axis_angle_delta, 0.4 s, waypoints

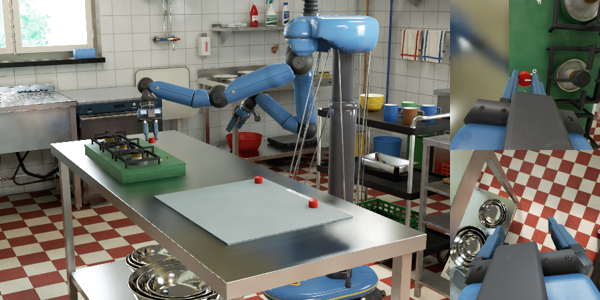R 396 -368 35, 51 -25 -82, -43 -90 0, 94. L 698 230 107, -14 31 -94, 91 41 0, 28. Base. Camera 137 2776 650, 9 -97 -23, -100 -9 -1

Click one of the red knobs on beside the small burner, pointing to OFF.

right position: 0.0 0.0 0.0
left position: -0.1 0.1 -1.5; gripper: 0.1
base: 0.0 0.1 0.0
